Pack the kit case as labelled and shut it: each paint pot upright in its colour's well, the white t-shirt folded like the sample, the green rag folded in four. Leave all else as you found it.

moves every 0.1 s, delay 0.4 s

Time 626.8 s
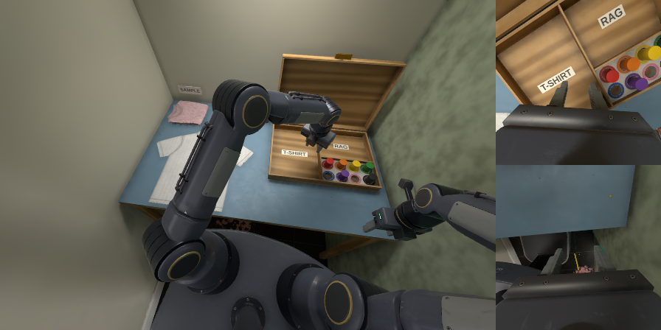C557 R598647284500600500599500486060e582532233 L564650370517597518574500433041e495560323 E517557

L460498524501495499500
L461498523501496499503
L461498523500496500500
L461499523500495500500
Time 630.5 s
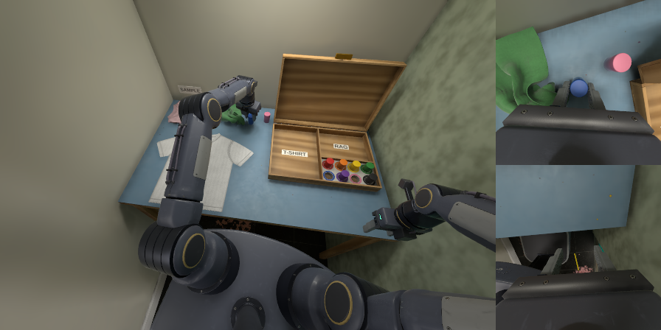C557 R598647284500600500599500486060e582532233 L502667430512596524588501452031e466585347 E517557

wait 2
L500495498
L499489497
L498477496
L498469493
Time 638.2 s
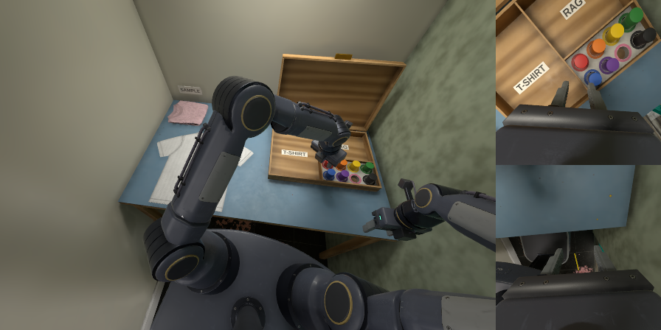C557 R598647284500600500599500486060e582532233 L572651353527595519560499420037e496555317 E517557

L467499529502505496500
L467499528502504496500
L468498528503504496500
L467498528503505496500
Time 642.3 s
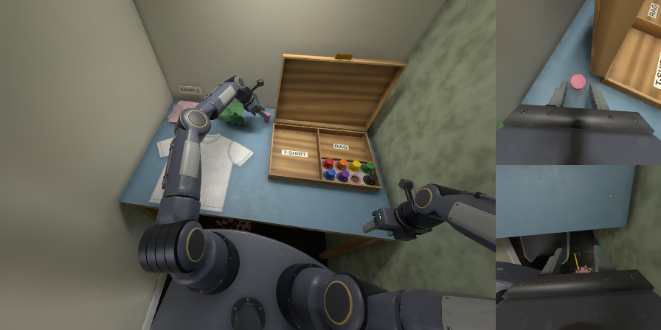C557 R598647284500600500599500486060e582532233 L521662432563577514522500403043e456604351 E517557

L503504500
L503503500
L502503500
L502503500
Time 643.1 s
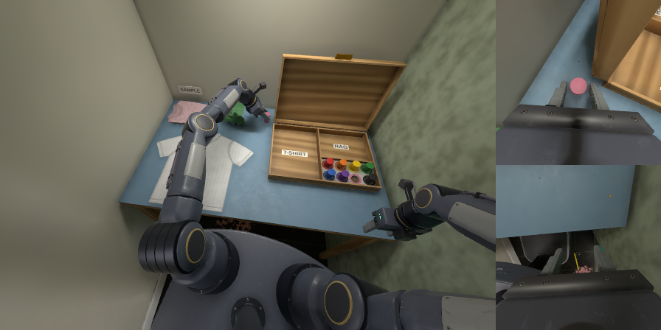C557 R598647284500600500599500486060e582532233 L524665433563577514522500403043e460608352 E517557

hold
hold
hold
hold
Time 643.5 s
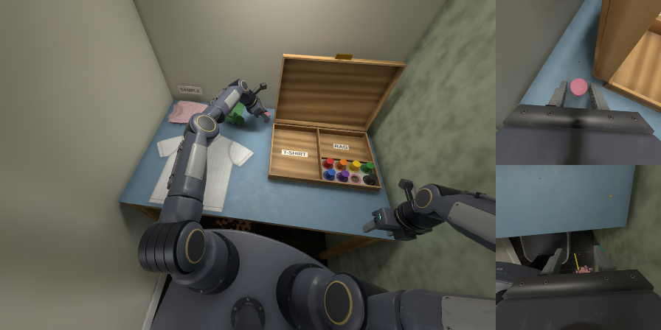C557 R598647284500600500599500486060e582532233 L525666433563577515522500403043e461608352 E517557

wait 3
L499499499500500500496
hold
L500499498500500500496
hold
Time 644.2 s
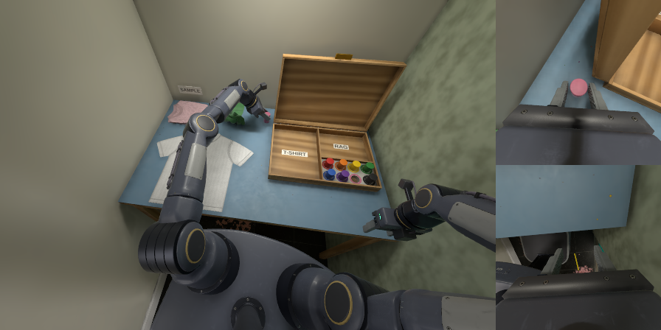C557 R598647284500600500599500486060e582532233 L525666433563577515522500403039e461608352 E517557

L499499499500500500496
hold
hold
hold
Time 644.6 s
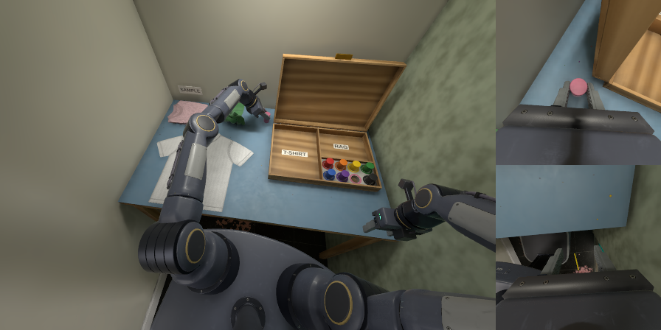C557 R598647284500600500599500486060e582532233 L525666433563577515522500403032e460608352 E517557

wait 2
L498495497
L496490496
L491480492
L488474487
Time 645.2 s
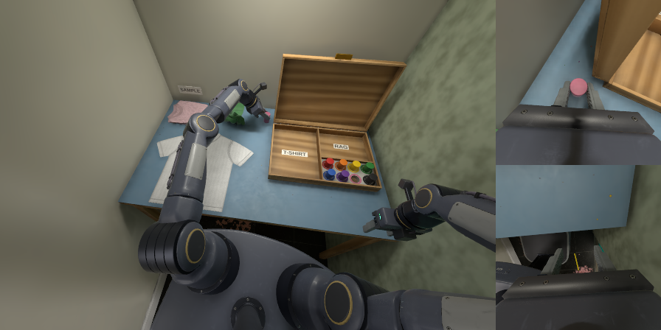C557 R598647284500600500599500486060e582532233 L525666433562577515522500403031e461608352 E517557

L489471479500498499500e463466493
L493474470500495499500e461462489
L497477463500494500500
L500482458499493500500
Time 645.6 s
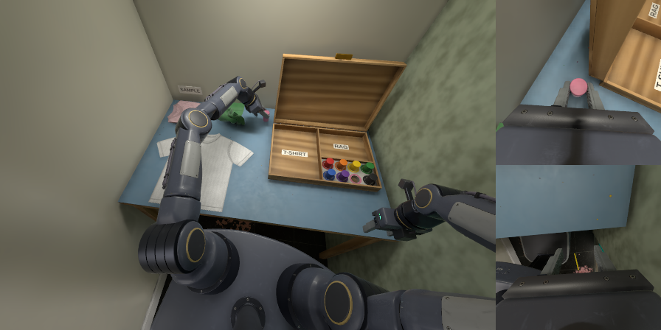C557 R598647284500600500599500486060e582532233 L521659430562577515523501403031e452600351 E517557

L508486458499493500500
L515489460500494500500
L525493464500496500500
L532497469500497500500
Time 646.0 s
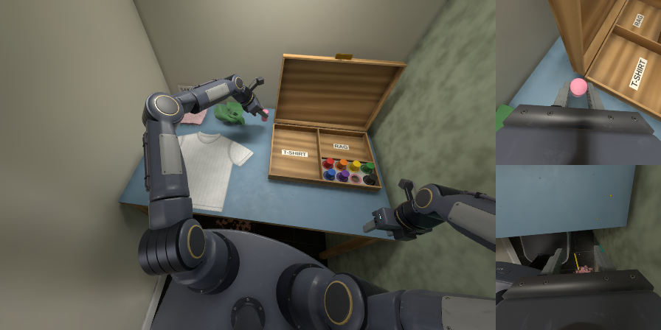C557 R598647284500600500599500486060e582532233 L520649416561576521532500405031e438581344 E517557

L536499472500497500500
L537499472500497500500
L537499472500497500500
L536499473500497500500
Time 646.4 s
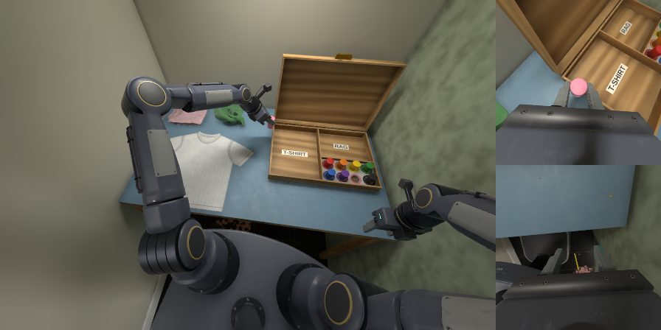C557 R598647284500600500599500486060e582532233 L530646401560576525538500408031e441569339 E517557

L535499473500497500500
L536499473500497500500
L536499473500497500500
L536499472500497500500
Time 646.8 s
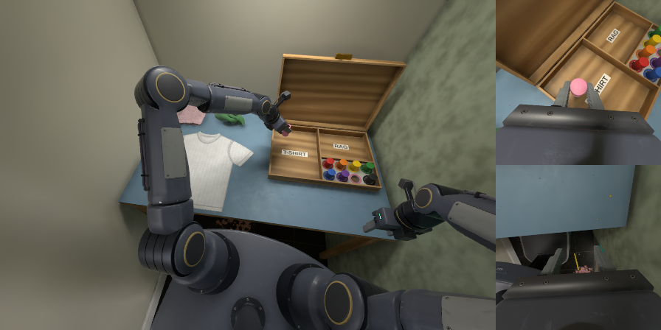C557 R598647284500600500599500486060e582532233 L545646390558576528543500410031e455561336 E517557

L536498473500497499500
L535498474500497499500
L535499473500496500500
L535499473501496500500
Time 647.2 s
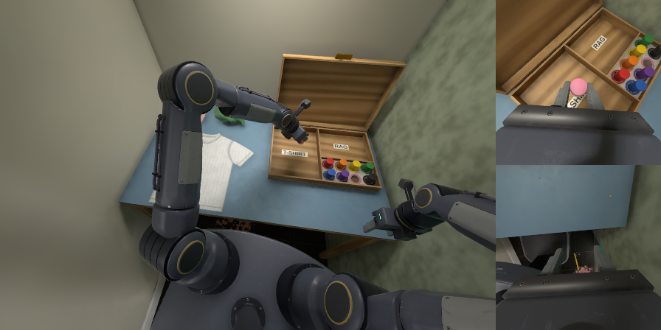C557 R598647284500600500599500486060e582532233 L561646378557576530547500412031e473555329 E517557

L535499474501497500500
L535499473500497500500
L535499473500497500500
L534499473500497500500
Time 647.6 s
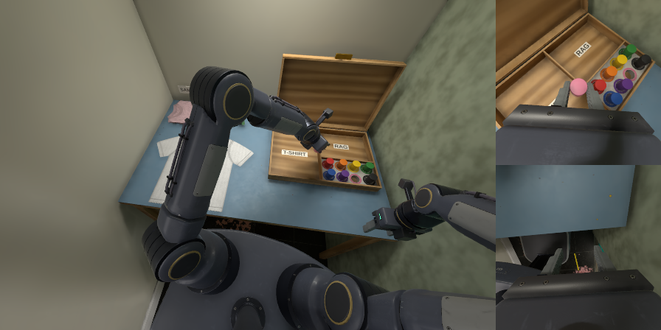C557 R598647284500600500599500486060e582532233 L576646367556576534552500414031e491552317 E517557

L535499473500497500500
L534499474501497499500
L534502474500497499500
L533506475500497500500
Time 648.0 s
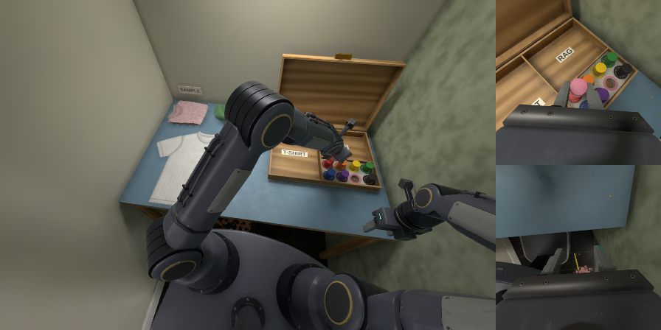C557 R598647284500600500599500486060e582532233 L590646357554576536555500416031e503553308 E517557

L524516482500498500500
L512525491
L505523497
L501514499
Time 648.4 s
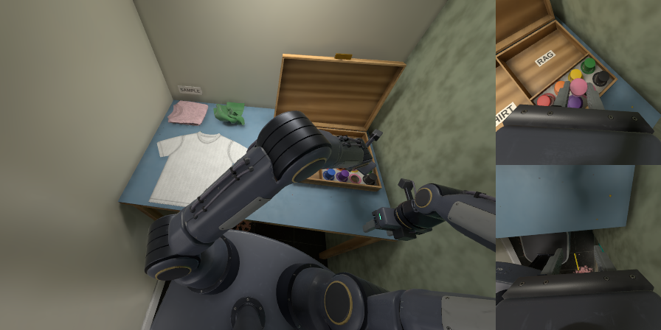C557 R598647284500600500599500486060e581532233 L607648345552576538559500419031e519559292 E517557

L499505499
hold
L499500499
hold
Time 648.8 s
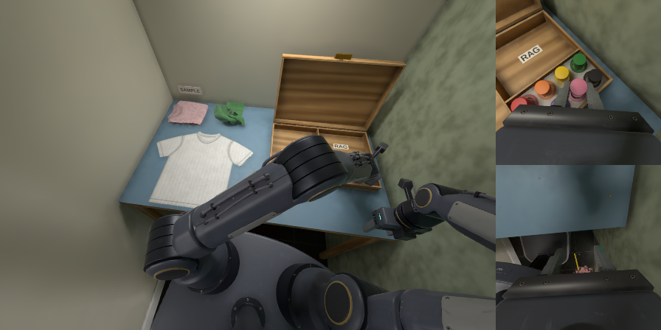C557 R598647284500600500599500486060e581532233 L611657342552576539560500420031e524566290 E517557

hold
hold
L498499499
L497502499500499500500
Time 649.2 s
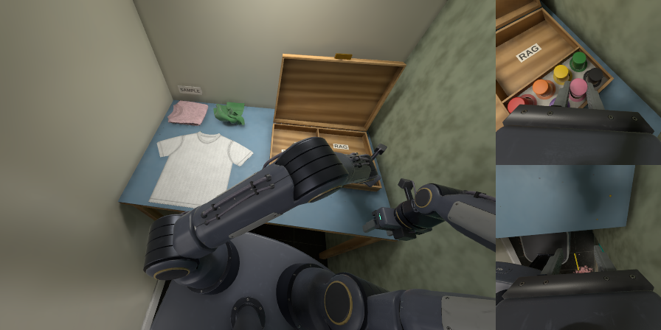C557 R598647284500600500599500486060e581532233 L611658342552576539560500420031e525566290 E517557

L497504499
L498505498
L499504499
L499504499
L499504500
L499504500
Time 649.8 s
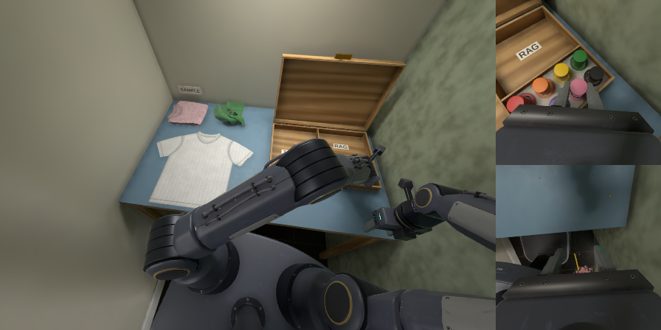C557 R598647284500600500599500486060e581532233 L611659342552576539560500420031e525567289 E517557

L499505500
L498505499
L498505499
L499504499
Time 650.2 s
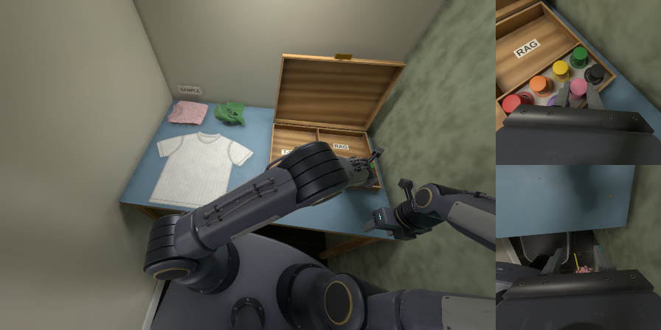C557 R598647284500600500599500486060e581532233 L611661342552576539560500420031e526568289 E517557

L500502500
L499499500
hold
hold
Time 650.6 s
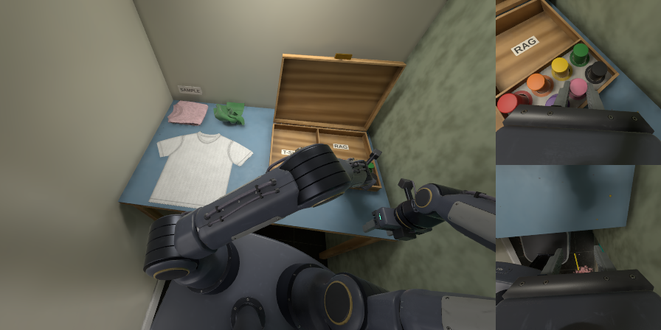C557 R598647284500600500599500486060e581532233 L610664342552576539560500420031e527570289 E517557

hold
hold
hold
L499499499500500500510
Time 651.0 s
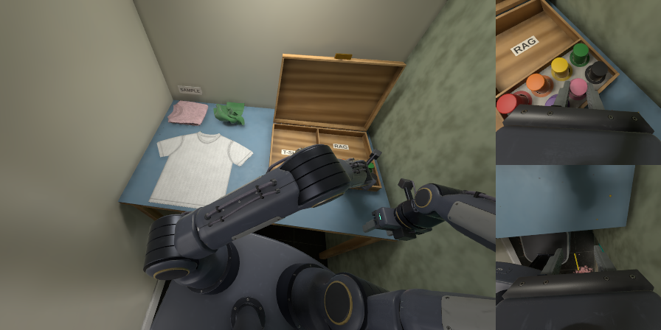C557 R598647284500600500599500486060e581532233 L610664342552576539560500420031e527570289 E517557

L499499499500500500507
hold
hold
hold
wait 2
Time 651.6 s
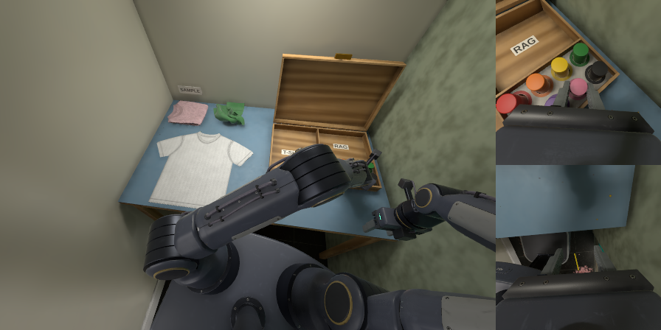C557 R598647284500600500599500486060e581532233 L611664342552576539560500420039e527570289 E517557

hold
L498494499
L496488497
L493478495
L488472493500500500503
L479471491499500502500
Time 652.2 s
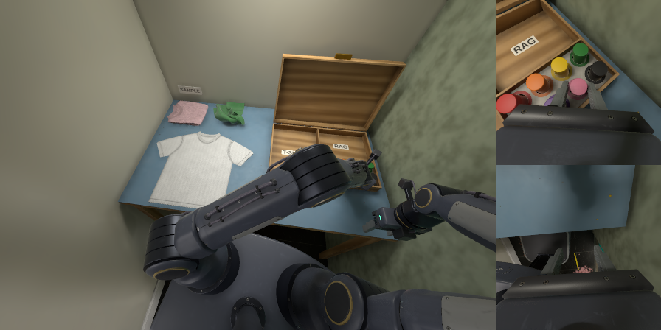C557 R598647284500600500599500486060e581532233 L610664342552576539560500420038e527569289 E517557

L468475489497500504504
L459482487495499506500
L455491487494499508503
L454495487493499509500
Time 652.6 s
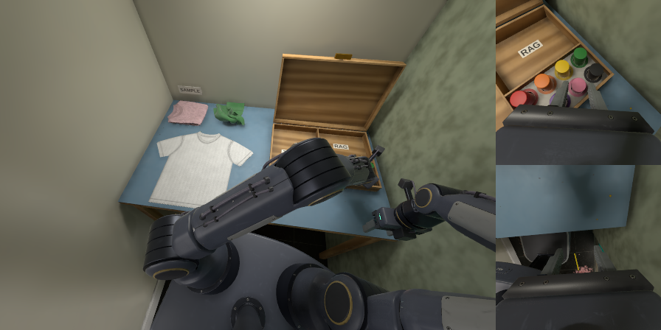C557 R598647284500600500599500486060e581532233 L607654340552576539560500420038e521560287 E517557

L453497487493499509503
L452497487493499508500
L451496487494499508500
L451496487494499509500
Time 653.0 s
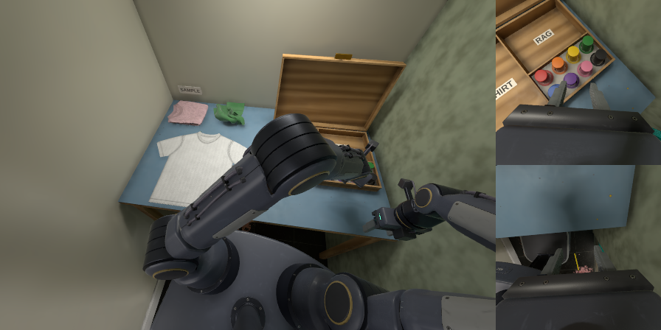C557 R598647284500600500599500486060e582532233 L592648335545582535561500421045e512550287 E517557

L452497486493499509505
L453499485492498509500
L452500485492498509500
L453501484492498509500
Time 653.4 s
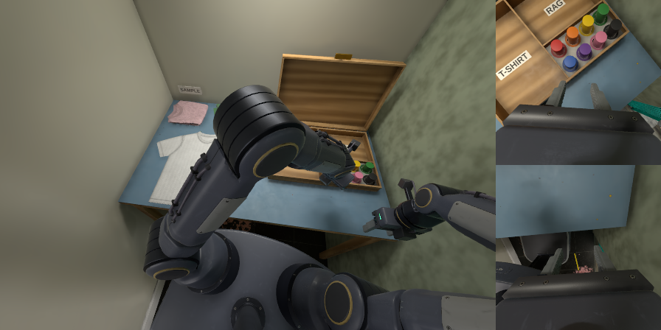C557 R598647284500600500599500486060e582532233 L572647330534590527562500422048e500541289 E517557

L453502484492497509505
L453502483492497509500
L453502484493498509500
L457501485493498509500
